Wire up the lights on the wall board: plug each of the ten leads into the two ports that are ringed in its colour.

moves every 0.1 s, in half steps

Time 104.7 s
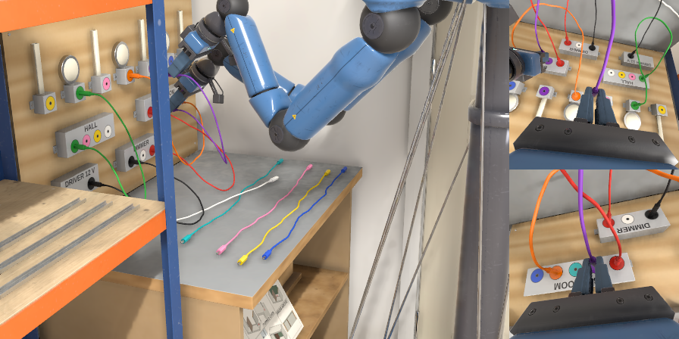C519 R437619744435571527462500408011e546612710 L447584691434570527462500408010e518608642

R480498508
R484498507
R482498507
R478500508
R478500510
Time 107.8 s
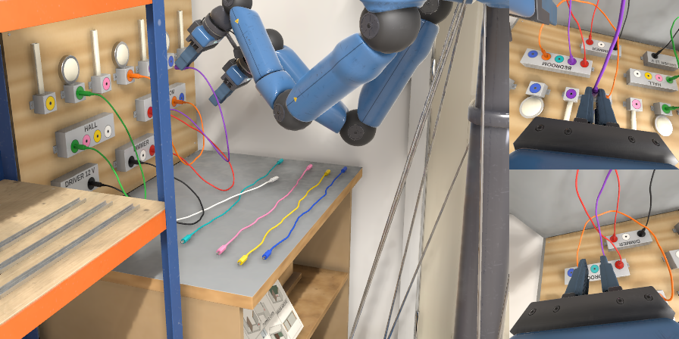C519 R472613738436571530458500409024e566626706 L450584719434571527462500408010e521598656

R557510581500518500500 L496502581
R557510583500518500500 L485508564
R557510583500518500500 L471512543
R553510580502516500500 L460514525
R546508566502514500500 L458514516
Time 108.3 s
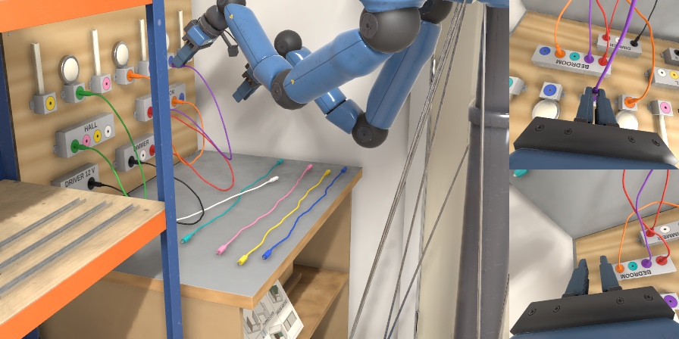C519 R488616761442571540444500417024e574628711 L444587735435571527461499408010e519588662

R535506550500512500500 L463514513
R520504531 L476508509
R509502514 L487504503
hold
hold
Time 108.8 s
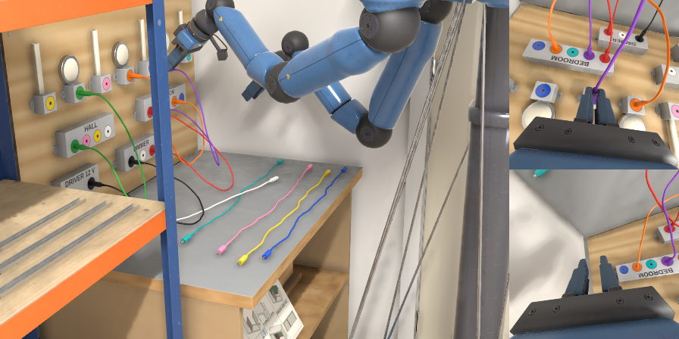C519 R493617769444571543439500421024e577629713 L438589737435571527461500408010e517585663

hold
hold
hold
hold
hold
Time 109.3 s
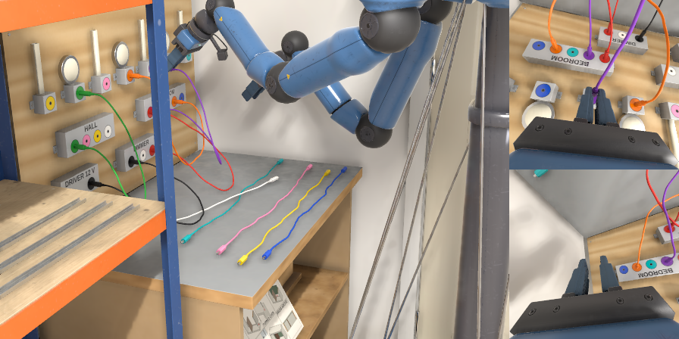C519 R493617769444571543439500421024e577629712 L438589737435571527461500408010e517585663

hold
hold
L491500504
L482500509
L478498508
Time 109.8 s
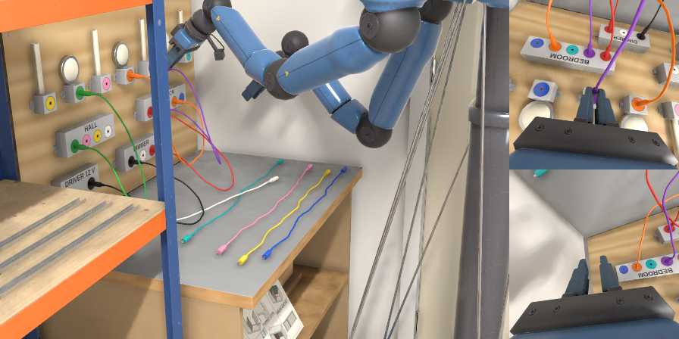C519 R493617769444571543439500421024e577629712 L436589738435571527461500408010e516583663

L478498508502498500500
L480498508
L482500507500500500500
L480498506
L476500507
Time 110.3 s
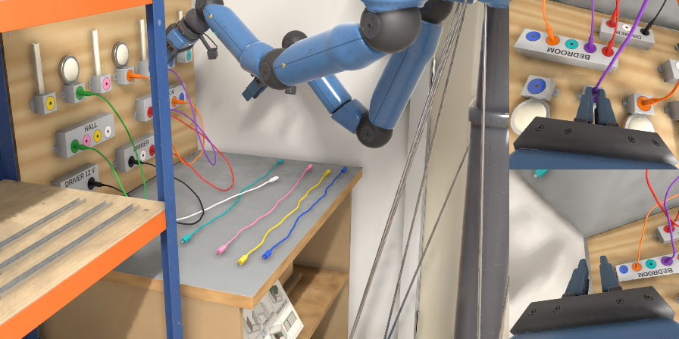C519 R493617769444571543439500421024e577629712 L432589740435571527462500408010e513578664

L474500507
L472500507
L474504507
hold
hold
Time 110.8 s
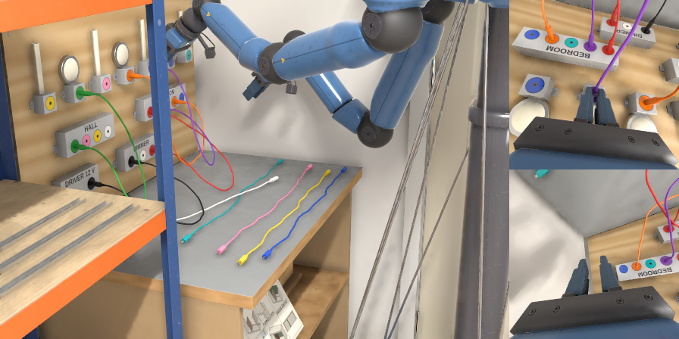C519 R494617768444571543439500421024e577629712 L430589740436572527462500408010e512575665

hold
hold
L489500502502500502500
L500500500500500500514
L502500498
hold
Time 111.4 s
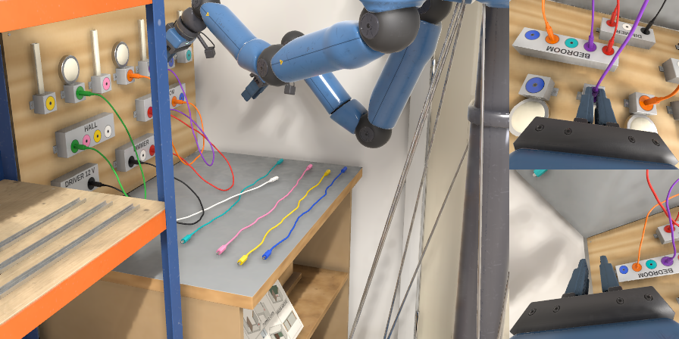C519 R492618769444571543439500421024e577629713 L430589740436572527461500408010e512576665

hold
hold
hold
L502498500
L509492498
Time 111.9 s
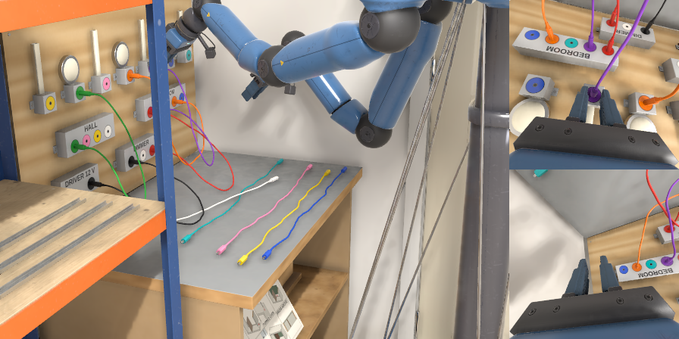C519 R493617769444571543439500421024e577629712 L430589740436572527462500408024e512576665

L520488492
L540482482
L558476475
L575478470
R500500498500502500500 L587484465
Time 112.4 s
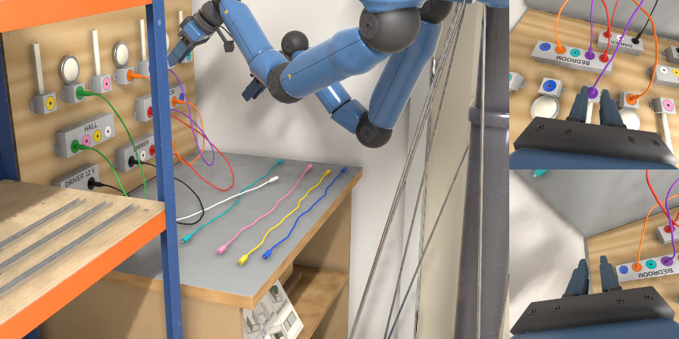C519 R493617769444571543439500421024e577629713 L445584734436572527461500408024e518586663

R503504495500506500500 L593490462
R507512487502510500500 L594494460500498498476
R511524476502520500500 L584500456
R515534466500528500503 L569510451498496500500
R516540460500532500500 L537526438498490500500
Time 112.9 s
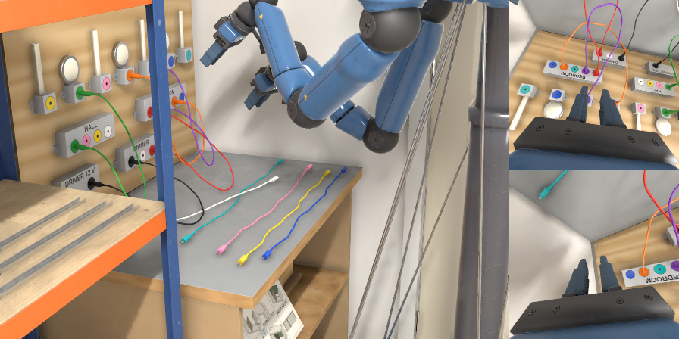C519 R495623764451571551428500431024e580631707 L466583723436572526463500407024e529600659

R517544458500536500505 L504540429498484500500
R517546458500536500500 L481550423500482500500
R519546457500536500500 L470556418500480500500
R519544457500536500500 L466556416500480500500
R519544457500536500500 L468554418500480500500
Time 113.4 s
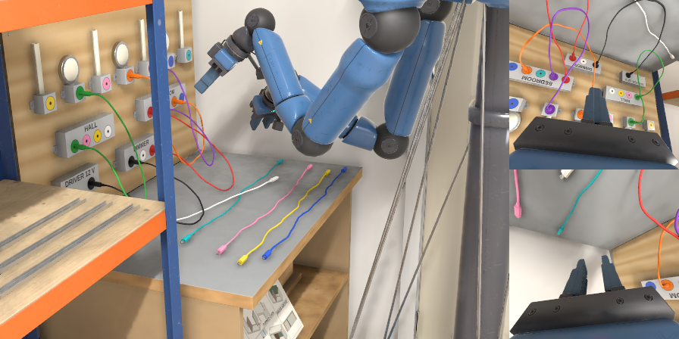C519 R500636751473570566407500462029e585633700 L461599699432572514480501402000e531613646

R519542457500536500500 L468554418500480500500
R519544457498536500504 L466554418498480500500
R519544459498536500500 L466554418498480500500
R519544459500536500505 L468556418500480502500
R519544457500534500500 L468556418500480502500
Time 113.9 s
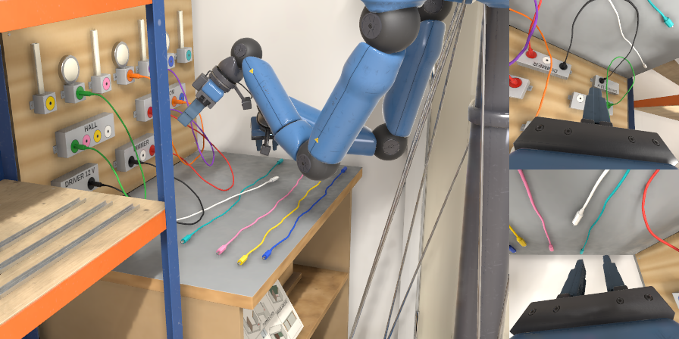C519 R505647740495570571400500493034e584632696 L453613679430572502498500400000e533622631

R519540459500532500500 L468554418500482500500
R514530470500526500500 L468554418500482500500
R508520479498518500500 L470554418500480500500
R504510489 L470554418500480500500
L468554418500480502500
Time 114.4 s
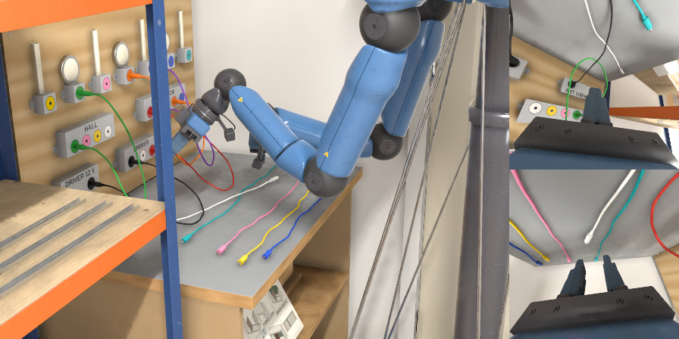C519 R508655733510570570401500514034e580632695 L442630653431572488518501402000e536628618

L468554418498480502500
R502500500 L470554418498480500500
L470554418500480500500
R500500500 L468554418500482502500
L468554418500482502500
